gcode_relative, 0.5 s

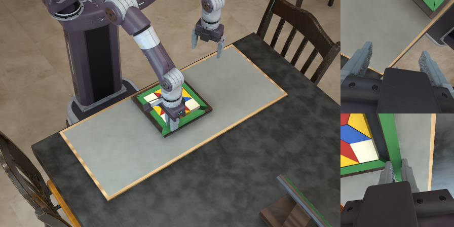R 584 -78 76, 6 1 -100, 100 0 6, 19. L 411 205 151, 0 -1 -100, -89 -46 0, 94. Base. Camera 1433 -733 1488, -50 38 -78, 58 82 3

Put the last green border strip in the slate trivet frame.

T1 G91 G1 X-23.3 Y33.4 Z-8.8 A0.3 B-0.1 C0.4 S12.5
T2 G91 G1 X11.4 Y59.7 Z-8.7 A0.2 B0.3 C10.8 S94.0
